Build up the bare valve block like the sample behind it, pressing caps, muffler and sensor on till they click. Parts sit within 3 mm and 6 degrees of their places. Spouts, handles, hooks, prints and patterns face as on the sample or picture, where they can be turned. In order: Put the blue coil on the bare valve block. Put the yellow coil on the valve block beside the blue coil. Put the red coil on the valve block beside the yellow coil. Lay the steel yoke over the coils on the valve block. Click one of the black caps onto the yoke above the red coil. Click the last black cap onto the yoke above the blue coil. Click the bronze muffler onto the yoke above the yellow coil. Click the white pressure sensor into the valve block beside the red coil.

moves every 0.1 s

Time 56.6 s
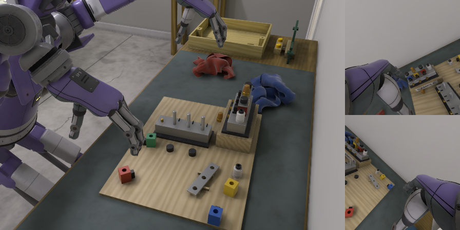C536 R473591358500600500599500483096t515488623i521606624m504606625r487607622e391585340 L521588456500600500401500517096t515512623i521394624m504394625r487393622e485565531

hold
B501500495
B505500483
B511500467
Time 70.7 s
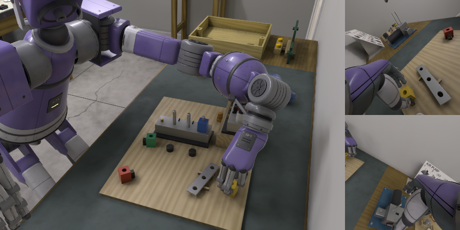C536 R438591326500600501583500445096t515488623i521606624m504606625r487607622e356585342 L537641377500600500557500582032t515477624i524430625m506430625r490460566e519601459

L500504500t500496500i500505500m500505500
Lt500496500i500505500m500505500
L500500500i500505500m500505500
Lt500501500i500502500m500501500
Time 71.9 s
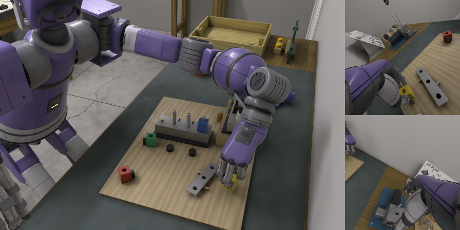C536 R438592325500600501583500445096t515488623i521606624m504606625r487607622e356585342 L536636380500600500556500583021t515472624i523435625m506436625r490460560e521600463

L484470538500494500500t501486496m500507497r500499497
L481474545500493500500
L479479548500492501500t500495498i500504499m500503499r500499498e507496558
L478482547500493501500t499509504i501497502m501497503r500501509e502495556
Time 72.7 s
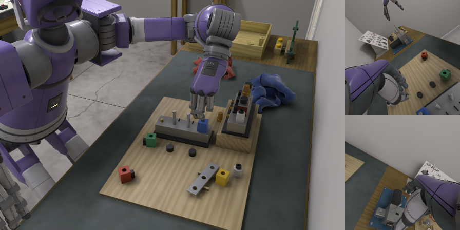C536 R438591326500600501583500445096t515488623i521606624m504606625r487607622e356585342 L520618418501600500538500592006t515464624i524442626m506444626r490460566e524596507

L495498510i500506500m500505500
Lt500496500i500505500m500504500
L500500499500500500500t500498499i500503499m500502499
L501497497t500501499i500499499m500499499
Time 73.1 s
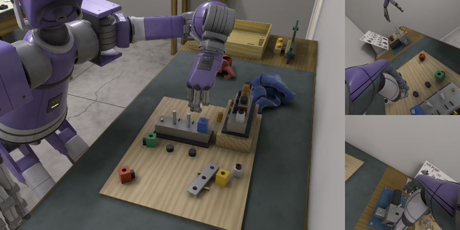C536 R438591325500600501583500445096t515488623i521606624m504606625r487607622e356585342 L518617420500600499537500593000t515459624i524448626m506449626r490460566e523596510

L504493492500501500500t500509500i501490500m500489500
L510498479500503500500t500517501i501483501m500482501
L516508465500505500500t500518500i500482500m500481500
L520517455501506500500i499488500
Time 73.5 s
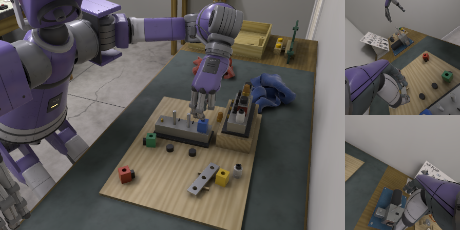C536 R438591326500600500583500445096t515488623i521606624m504606625r487607622e356585342 L522617412500600499540500591027t515474625i525433626m507432626r490460566e525596500

L521522453500506500500
L520525455500505500500
L518527458500505500500e497505456
L515526466500504499500
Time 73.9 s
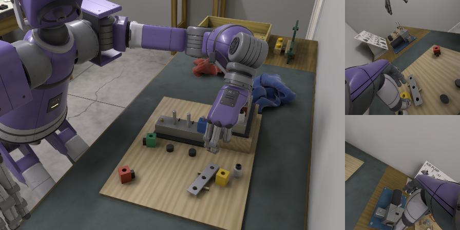C536 R438591326500600500583500445096t515488623i521606624m504606625r487607622e356585342 L530627393499600501548500588037t515479624i524427626m507427625r490460566e525599480

L512524474499503499500
L508520485499502499500
L504515494
L501510498
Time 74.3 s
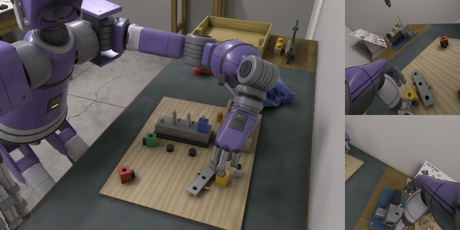C536 R438591326500600500583500445096t515488623i521606624m504606625r487607622e356585342 L534635386500600500551500586038t515480624i524427626m507427625r490460566e523602472

hold
hold
hold
L499503501
